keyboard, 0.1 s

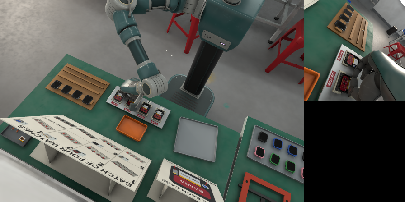R -25 808 452, 3 100 4, -82 1 57, 0, tips 17 38 106, 19 53 108, 6 43 69, -10 41 61, -22 40 55. Base. Camera 827, 8 87 48, 100 -9 0

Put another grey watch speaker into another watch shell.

> a1 f1 w1
